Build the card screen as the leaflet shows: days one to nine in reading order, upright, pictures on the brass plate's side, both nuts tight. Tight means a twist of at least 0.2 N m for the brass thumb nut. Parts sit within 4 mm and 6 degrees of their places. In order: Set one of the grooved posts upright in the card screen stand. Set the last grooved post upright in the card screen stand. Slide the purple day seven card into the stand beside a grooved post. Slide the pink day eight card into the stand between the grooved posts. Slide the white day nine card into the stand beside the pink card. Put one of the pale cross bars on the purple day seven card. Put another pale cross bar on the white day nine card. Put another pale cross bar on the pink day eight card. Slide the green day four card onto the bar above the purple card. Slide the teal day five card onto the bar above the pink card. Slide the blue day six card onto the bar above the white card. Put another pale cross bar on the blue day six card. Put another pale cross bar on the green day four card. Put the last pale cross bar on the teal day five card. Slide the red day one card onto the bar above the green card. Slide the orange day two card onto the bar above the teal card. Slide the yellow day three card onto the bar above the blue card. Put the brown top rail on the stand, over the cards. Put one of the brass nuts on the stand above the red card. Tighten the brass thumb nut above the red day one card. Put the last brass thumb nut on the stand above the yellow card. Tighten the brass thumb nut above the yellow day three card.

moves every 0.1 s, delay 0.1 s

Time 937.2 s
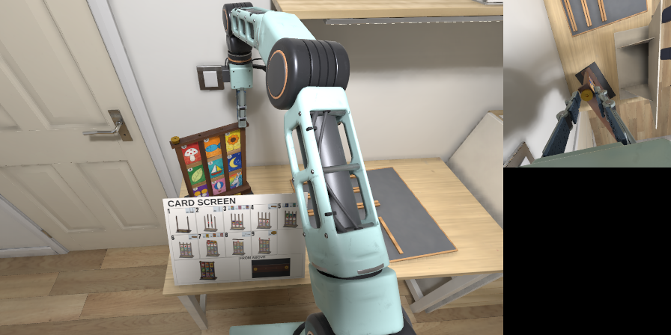C546 R491619417500600499524499403034e518544334

R500500500500444500500
R500500500500445501500
R500500500500445501500
R500500500500444500500
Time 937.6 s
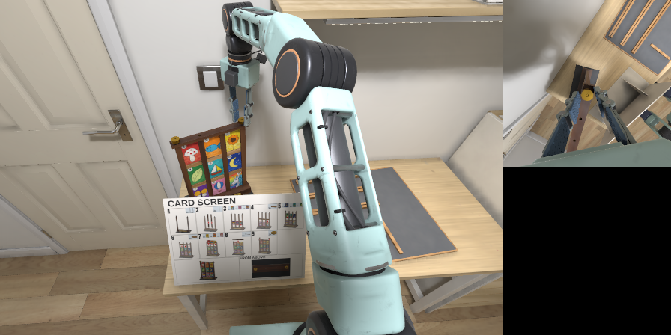C546 R491619417500600498588500453034e521545335

R500500500500448500500
R500500500500468500500
hold
hold
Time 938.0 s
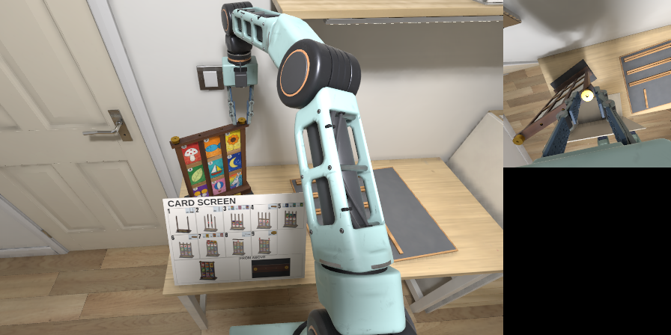C546 R491619417500600498599500512034e523547336

hold
R500500500500510500466
R500499500500521500500
R500499500500537500500
